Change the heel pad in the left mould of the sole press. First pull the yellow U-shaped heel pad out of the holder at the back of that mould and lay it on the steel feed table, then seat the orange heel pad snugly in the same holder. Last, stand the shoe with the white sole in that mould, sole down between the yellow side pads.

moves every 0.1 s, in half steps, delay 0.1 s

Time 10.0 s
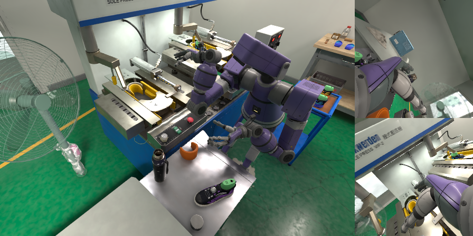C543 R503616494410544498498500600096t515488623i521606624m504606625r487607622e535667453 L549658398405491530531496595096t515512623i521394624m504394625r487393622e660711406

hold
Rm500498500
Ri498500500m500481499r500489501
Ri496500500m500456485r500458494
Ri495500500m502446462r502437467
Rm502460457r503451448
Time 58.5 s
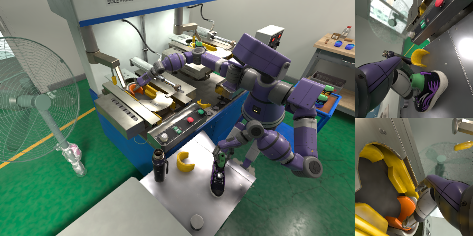C543 R437692536457580542429500429060t515495624i515598625m506544575r490540566e542637556 L562691381493591459598500482024t516472624i521432625m505434625r488438622e649677362

L482498522498460500500
L484498520498460500500
L483496516498460500500
L483498514500460500500
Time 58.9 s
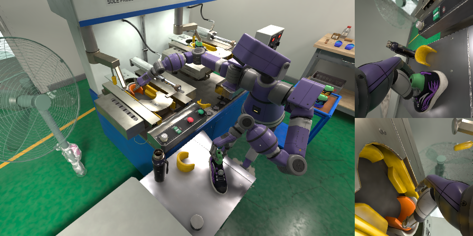C543 R437692536457580542429500429060t515496624i515598625m506544575r490540566e542637556 L559691384504591458599501512024t516472624i521432625m505434625r488438621e636680368

L482498512500460500500
L484500510498460498500e446494526
L483498508498460498500t499462482e447456502
L483500506500462500500e450406470
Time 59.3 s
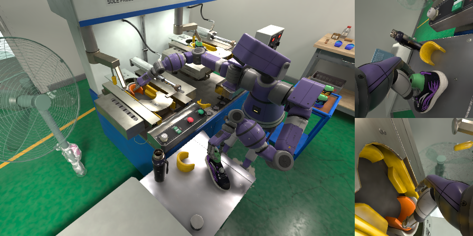C543 R437692536457580542429500429060t515496624i515598625m506544575r490540566e542637556 L556691387516591462592500539024t516472624i521432625m505434625r488438621e625677372

L484502502500460500500e451382464
L485502497500460500500e452392480
L485500495500458500500e452410498
L486502493500460500500e457428510
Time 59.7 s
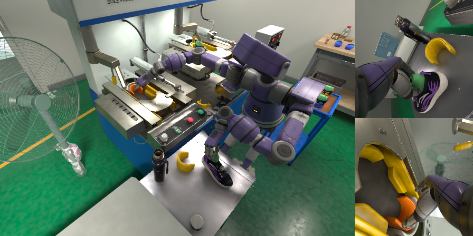C543 R437693536458580542429500429060t515496624i515598625m506544575r490540566e542637556 L553693387527591468577500564024t516472624i521432625m505434625r488438621e615656367

L486504493500460500500e460438515
L488506494500462500500e464452520
L491508496500464500500e468464522
L493508495500470500500e474474520
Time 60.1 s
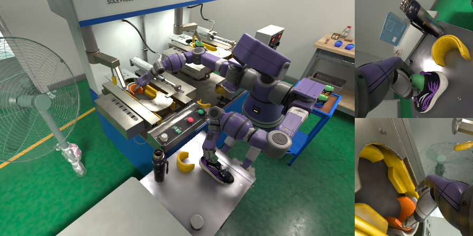C543 R437692536457580542429500429060t515496624i515598625m506544575r490540566e542637556 L551694385534591476556500583024t516472624i521432625m505434625r488438621e608646371

L493514497500482500500e483488514
L493520497e490494508
L496528499e493494506
L500528498r501504499e495488503
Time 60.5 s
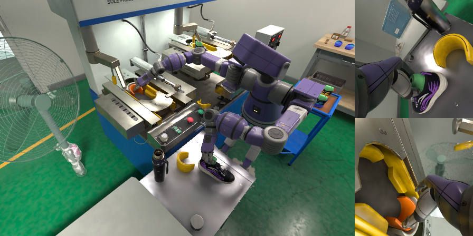C543 R437692536457580542429500429060t515496624i515598625m506544575r490540566e542637556 L550698385536591479549500587024t516472624i521432625m505434625r488438621e605644373

R500498500 L504520499e495492503
L503510497
hold
hold
hold
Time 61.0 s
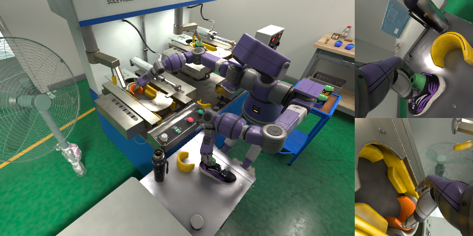C543 R437692536457580542429500429060t515496624i515598625m506544575r490540566e542637556 L549700385536591479549501587024t516472624i521432625m504434625r488438621e605642373

Rt500499500i501502500m500500503r500500501
Rt500497500i502504500m499502520r500498513
Rt500494500i504506500m498522542r499507537
Rt500494499i505505499m498555544r497544552
Rt500496499m499552527r498561540 Lt499462482m500511496r500503500
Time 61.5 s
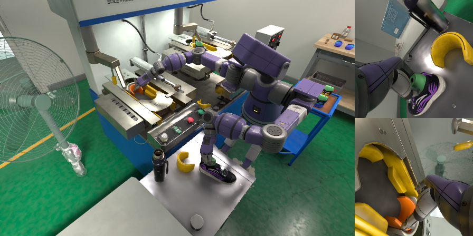C543 R437692536458580542429500429081t515490623i519604625m504567619r489550607e542637556 L549700385536591479549501587024t516472624i521432625m504434625r488438621e605642373

Rm500537507r499550515
Rm500517500r500525500
Rm500508499r500513498 Lr500505499
hold
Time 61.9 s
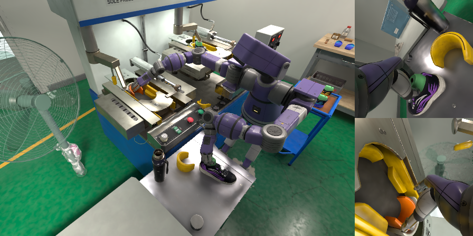C543 R437692536457580542429500429096t515488623i521601626m504606626r488603622e542637556 L549700385536591479549501587024t515472624i521432625m504434625r488438622e605642373

Rt500506502i500501500m500499500r500500499 L505506497500500498500t500467486i499521493m501509497r500504499
R508482488502498502500t500513502i500496500m500493500r500492499 Lt499485496i500509498m500504499r500501500
R517458474503498503500t500516501i500491500m500488500r500489500 Lt500501500i500499500m500499500r500499500
R525432457505498505500i500490500m500488500r500488500 Li500499500r500498500
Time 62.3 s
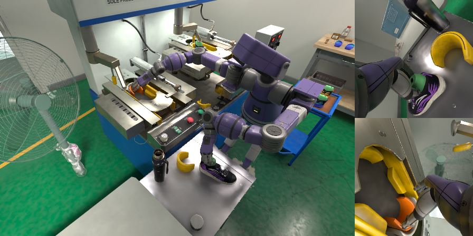C543 R439688534456579543430500429082t515500625i521596626m504599625r488598621e544637557 L549700385537591479549501587026t515474624i521432626m504434625r488437622e605642373

R532420450506498507500t500509499i500491499m500488500r500488500 Lt500501500i500498500m500498500r500498500
R539416436506496507500t500504500i500491500m500488500r500489500 L502504500t499501500i500498500m500498500r500497500
R543422429506496507500t500506500i501500500m500499500r500496500e505504505 Lt499504500i500496500m500496500r501495500
R545436418506496507500t500518499i500494500m500498500r500497500 Lt500511500i500491500m500490501r500489500
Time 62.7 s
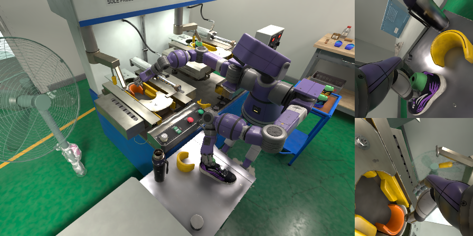C543 R446672522451575545432499427062t515509624i521586626m504586625r488585622e547637559 L550701385537591479549500587032t515476624i521428626m504431625r488434622e605643373

R550446411508496506500t500502500i500497500m500497500 L500500500t500503500i500499500m500498500r500494500
R553464406508496506500t500508499i500493499m500494499 L500480500t500504500i500496500m500495500r499492500e500478498
R555474399506496507500t500492500i500500499m500498500 L500456500t500507500i500492500m500491500r500490500e500454498
R555486397506496507500i500501500 L500434498i500492500m500491500e502428498
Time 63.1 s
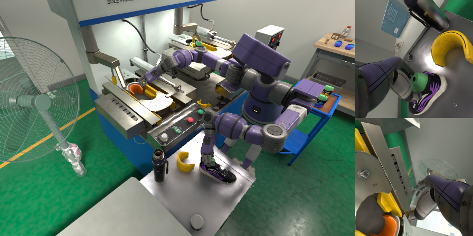C543 R457663503446570547434499425049t515517624i521581625m504582625r488584622e544636557 L550697385537591479549500587047t515484624i521421626m504422625r487422622e605639373

R554496396506496507500 L502426498e506414499
R555504397508496506500 L508428488500502500500e514410497
R557502397506496507500 L513428475498506500500e525410492
R557502399505496505500 L521442458494516501500e541428481
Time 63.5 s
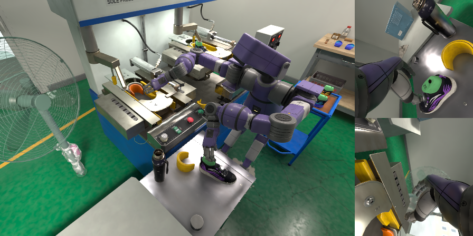C543 R468663482441565548436499423058t515511624i521583625m504583625r488584622e534635548 L551683382536591477551501586057t515489624i521417626m504417625r488417622e607621372

R561504398505496505500 L529454448488526503500
R564504400508496506500 L536466434484532504500
R564506404508496506500 L543478425484532504500
R567506405505496505500e449494399 L544480420484534504500e595480450
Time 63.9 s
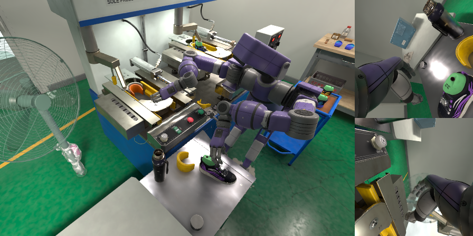C543 R481663462437560549438499421058t515511624i521583625m504583625r488584622e523635532 L558675369528588462567510573057t515489624i521417626m504417625r488417622e621613364

R569508405505496505500e455492391 L545482418484534504500e606490452
R570506408503496503500e462494388 L546482420484534504500e611502455
R572508410500496498500e472498385 L546482420484534504500e618508461
R573508414499496496500e483500387 L546482420484534504500e623510472
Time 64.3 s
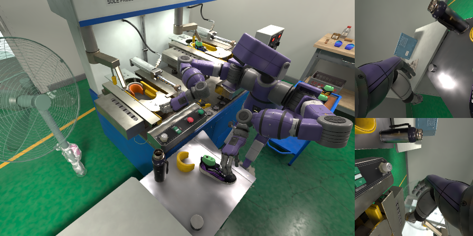C543 R495665442434558548441499420058t515511624i521583625m504583625r488584622e515633509 L567671352514584447583519552057t515489624i521417626m504417625r488417622e644612355

R575508413499496496500e490500383 L545480418485534505500e627514482
R577510415497496497500e500476383 L545480418485532505500
R579512415497496497500e511450383 L547482418484534504500
R580508417497496497500e525438382 L547482418484534504500
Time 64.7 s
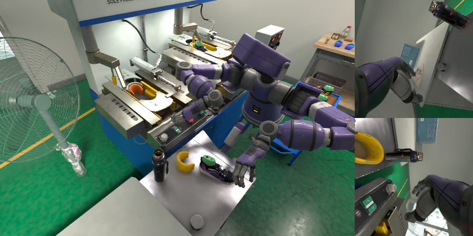C543 R511667425434560545443499418058t515511624i521583625m504583625r488584622e515629485 L576667335498577437592526529057t515489624i521417626m504417625r488417622e670616353

R580510418e533448384 L547482416485534505500
R582512420499496496500e542464388 L547484416485534505500e605550521
R581512420499496494500e551466396 L545482418485534505500e585548524
R582510420497496495500e560466400 L544482422484532504500e569540523
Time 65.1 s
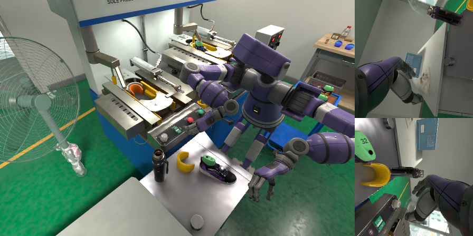C543 R528669408435562543445500417058t515511624i521583625m504583625r488584622e524620461 L585663318479570431595531502057t515489624i521417626m504417625r488417622e692625357

R581512420497496497500e561484406 L538484430486528503500e548524520
R581516420497494497500e562508412 L524490454491518504500e529516512
R579520423e560522421 L508494482495508503500
R574536428497494497500e561532427
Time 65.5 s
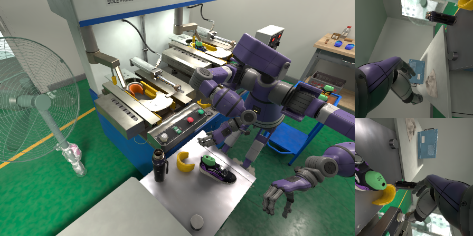C543 R545672392435564541447500415058t515511624i521583625m504583625r488584622e537620443 L590660308468564430594532487057t515489624i521417626m504417625r488417622e698629360

R566552436e554548439 L500500500
R543556455500494500500e536558459
R522552479e516558480
R507538494e505548493
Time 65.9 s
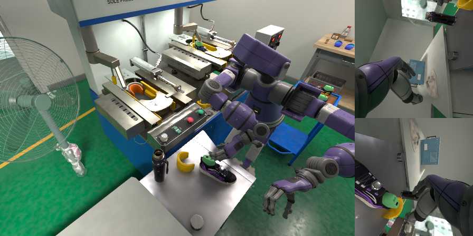C543 R555683382434564539449500414058t515511624i521583625m504583625r488584622e545630433 L590660307468564430594532487057t515489624i521417626m504417625r488417622e698628360

R502522500500498500500e500534498
R502508500e498516500
Re498506500
hold
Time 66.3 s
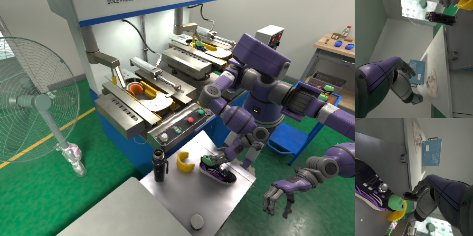C543 R556686382434564538450500413058t515511624i521583625m504583625r488584622e545635433 L590660308468564430594532487057t515489624i521417626m504417625r488417622e698629360

hold
R492516502500498500500
R489534505500496500500t500503500i500497500m500497500r500497500 L500500500
R487544507500496500500t500505500m500499500r500496500
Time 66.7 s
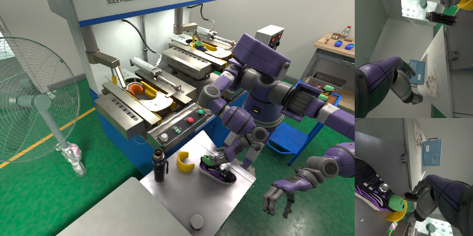C543 R554689382433564538451500413057t515511624i521582625m504583625r488583622e544636434 L590660308468564430594532487057t515489624i521417626m504417625r488417622e698629360

R491542506t501517498i500491499m500495499
R495540503t500503500i500498500m500498500
R497538503t500497500i500501500
R498536500
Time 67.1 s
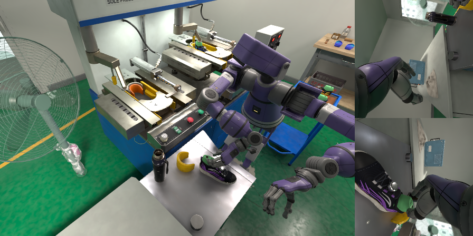C543 R553697383433564537452500412046t515518624i521578625m504580625r488580622e544641435 L590660308468564430594532487057t515489624i521417626m504417625r488417622e698629360

R500532500
R500520500
hold
hold
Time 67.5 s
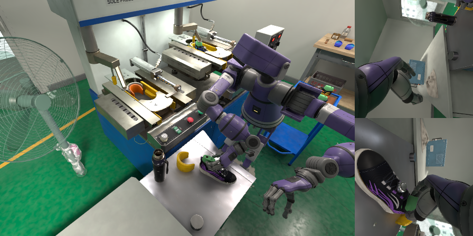C543 R553702383433564537452500412050t515515624i521579625m504580625r488580622e544644434 L590660308468564430594532487057t515489624i521417626m504417625r488417622e698629360

hold
Rt500505501i500495500m500494500r500494500
Rt500511501i500489500m500489500r500489500
Rt500512500i500488500m500488500r500488500
Rt500511500i500488500m500488500r500488500
Rt500503499i500498500m500499500r500495500
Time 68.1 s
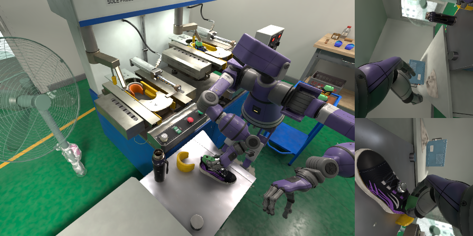C543 R553701383433564537452500412028t515525625i521569625m504568626r488568622e544644434 L590660308468564430594532487057t515489624i521417626m504417625r488417622e698629360

Rt501518495i499491497m500497498r500498500
Rt503533487i499483494m500493496
Rt504539482i499479492m500490495r500494498
Rr500493498
Rt505539482i500476491m501487496
R500492498i500476491e502488498
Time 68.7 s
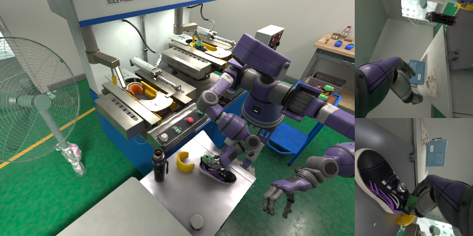C543 R553702383433564537452500412024t515528624i520567625m504567624r487564622e544644435 L590660308468564430594532487057t515489624i521417626m504417625r488417622e698629360

R500478498
R500458500
R500438500e493460504
R502420500e500424500
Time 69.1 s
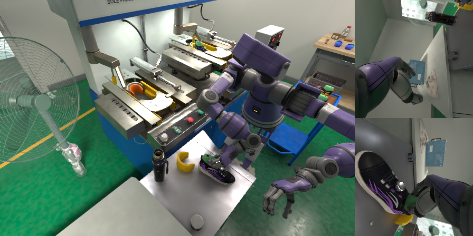C543 R553696383433564537452501412024t518528624i522567625m505565625r487562621e543639435 L590660308468564430594532487057t515489624i521417626m504417625r488417622e698629360

R502400498e505392503
R502398500e510386508
R502410500500500500500t501539482e517394513
R502440502e516428509
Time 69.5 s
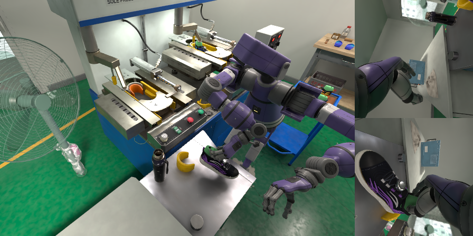C543 R553677383433564537452500412023t518528624i522567625m505565625r487561621e545617436 L590660308468564430594532487057t515489624i521417626m504417625r488417622e698628360

R502470500e508464506
R500492500e504488501
Rt500539482e500500500
hold
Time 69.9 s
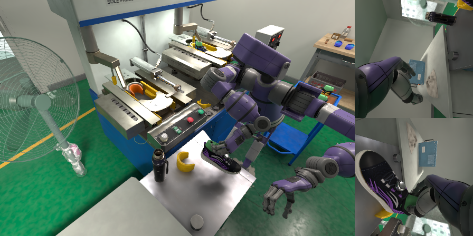C543 R553672383432564537452500412023t518528624i522567625m505565625r487561621e547612436 L590660308468564430594532487057t515489624i521417626m504417625r488417622e698628360

hold
R492476508498498498500
R480454519498496498500
R457440536497496497500
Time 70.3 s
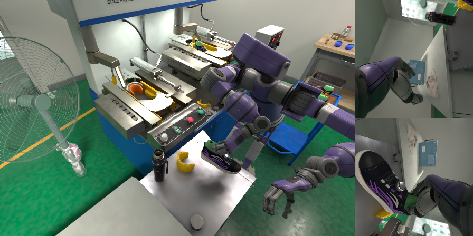C543 R551669384432564536453500412023t517528624i522567625m505565625r487562621e544610440 L590660307468564430594532487057t515489624i521417626m504417625r488417622e698628360

R442440550499494496500e448458577
R424446562499492496500e438458600
R417458568499492496500e438472608
R413470569497494497500t499539482i498476491e440490614
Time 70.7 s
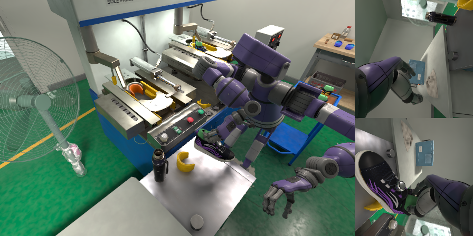C543 R538658395432566532458500409023t517528624i522567625m505565625r487562621e532603458 L590660308468564430594532487057t515489624i521417626m504417625r488417622e698628360

R409480570500494498500e447498619
R407482570500494498500e454504625
R409480572499494496500e463514627
R409482572499494496500e472520629
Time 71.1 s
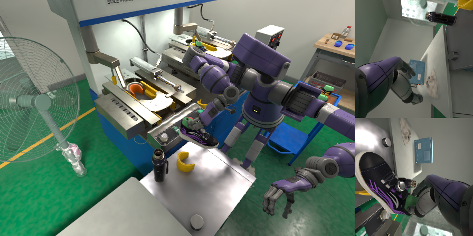C543 R519654409432567528462500407023t517528624i520567625m505566625r487562621e522604484 L590660308468564430594532487057t515489624i521417626m504417625r488417622e698629360

R411482571499494496500e481528627
R410484575498494498500e492534627
R413488579498492498500e501542625
R420488582497492497500e508554619
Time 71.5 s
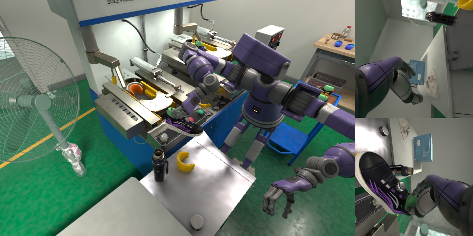C543 R501651424431569524467500406023t516528624i520567625m505566625r487562621e519611510 L590660308468564430594532487057t515489624i521417626m504417625r488417622e698629360

R423490585499494496500e514564608
R424492589499494496500e524562605
R426496592e532554595
R431496593498502500500e534546578
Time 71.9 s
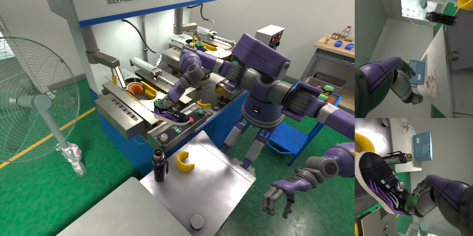C543 R484650441432571520472500404023t516528624i520567625m505566625r487562621e524623531 L590660308468564430594532487057t515489624i521417626m504417625r488417622e698629360

R435500593500512500500t499539481r501496499
R437502594500516500500
R442504597502518500500
R447506600500518502500
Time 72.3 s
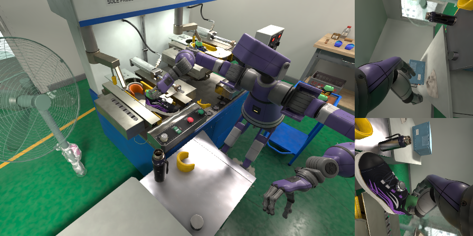C543 R471650461434570525465500406023t516528624i520567625m505566625r487562621e530631543 L590660308468564430594532487057t515489624i521417626m504417625r488417622e698629360

R449506602500518502500
R453510601500516500500
R454512605502516500500
R458512604502516502500
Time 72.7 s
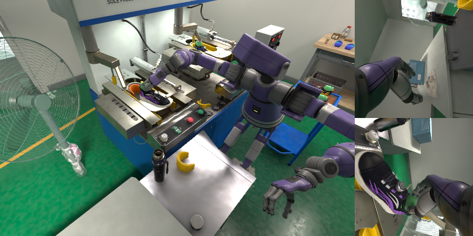C543 R460652482436570533454500411023t516528624i520567625m505566625r487563621e537638551 L590660308468564430594532487057t515489624i521417626m504417625r488417622e698629360

R460512605500516502500t499538482m500488495
R460512605500516502500
R460514603500516502500
R458518604500516500500e519522512
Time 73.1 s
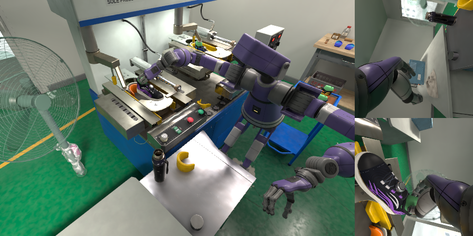C543 R451655504440569541444500417023t515528624i520567625m504566625r487563621e543642556 L590660308468564430594532487057t515489624i521417626m504417625r488417622e698629360

R457524602500518500500e517518511
R458534596500516502500e512512508
R460544587502514502500e510506506
R463554574
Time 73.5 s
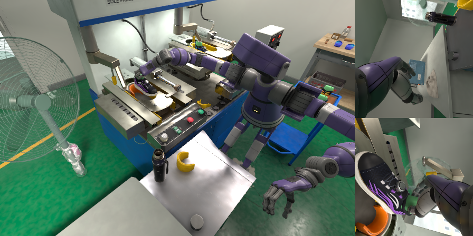C543 R442662525444568548435500424023t515528624i520567625m504566625r487563621e546645558 L590660308468564430594532487057t515489624i521417626m504417625r488417622e698629360

R466558559500504500500
R475556543
R482546529
R489528515498500500500
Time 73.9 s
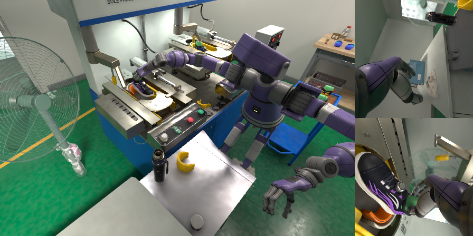C543 R436674537446568550432500426023t515528624i520567625m504566625r487563621e546645558 L590660308468564430594532487057t515489624i521417626m504417625r488417622e698628360

R495512505
R500502500
hold
hold
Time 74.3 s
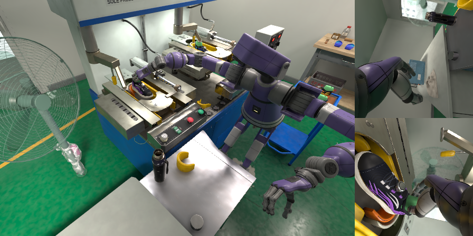C543 R434677539446568550432500426023t515528624i520567625m504566625r487563621e546644558 L590660308468564430594532487057t515489624i521417626m504417625r488417622e698628360

hold
R500516500
R498532502500502498500
R497542505
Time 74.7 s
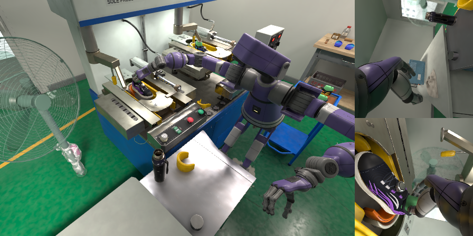C543 R434679539446568550432500426023t515528624i520567625m504566625r487563621e545644558 L590660308468564430594532487057t515489624i521417626m504417625r488417622e698628360

R497542503498500498500e497506497
R498542502498500498500
R498538502498502498500
R498530502
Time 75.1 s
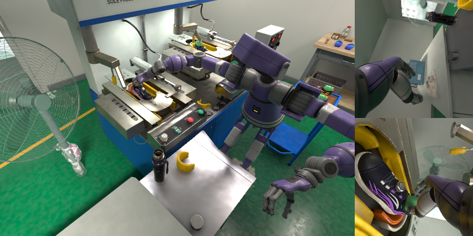C543 R434688540447569550431500427023t515528624i520567625m504566625r487563621e544645557 L590660308468564430594532487057t515489624i521417626m504417625r488417622e698629360

R498520502
R498514502
R498514502
hold
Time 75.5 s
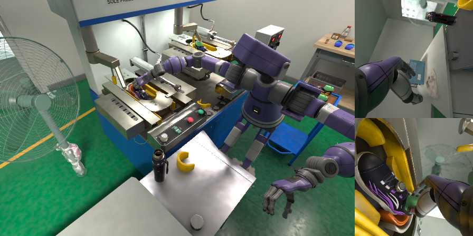C543 R433693540447569550431500428023t515528624i520567625m504566625r487563621e543644556 L590660308468564430594532487057t515489624i521417626m504417625r488417622e698629360

R500502500t498538482
hold
hold
R500498500t498530488i500481493m500491496r501496499
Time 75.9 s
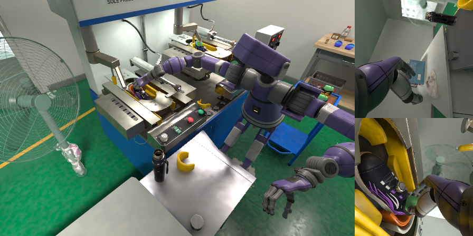C543 R433694541447569550431500428023t514528624i520567625m504566625r487563621e543644556 L590660308468564430594532487057t515489624i521417626m504417625r488417622e698629360

Rt499511497i500494498m500497499r500498500
Rt500499500i500501500m500501500r500501500
Rt500499500i500502500
Rt500499500i500502500m500502500r500502500
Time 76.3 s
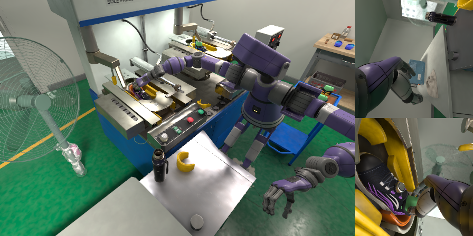C543 R433694541447569550431500428027t515526624i521568625m504567625r487564621e543644556 L590660308468564430594532487057t515489624i521417626m504417625r488417622e698629360

Rt500499500i500502500m500502500r500503500
Rt500494499i500505500m500505500r500507500
Rt500490500i500511500m500510500r500512500
Rt500490500i500510500m500509500r500512500
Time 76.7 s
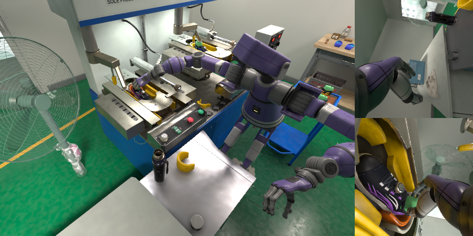C543 R433694541448569550431500428035t514522624i521572625m504571625r487570621e543644556 L590660308468564430594532487057t515489624i521417626m504417625r488417622e698629360

Ri500505500m500506500
hold
Rt501500500
hold
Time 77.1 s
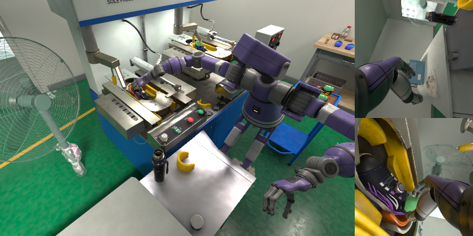C543 R433694541448569550431500428050t515515624i521580625m504579625r487580621e543644556 L590660308468564430594532487057t515489624i521417626m504417625r488417622e698629360

hold
R502498500
R505480495
R508460492
R511448487
R515446484e512508508
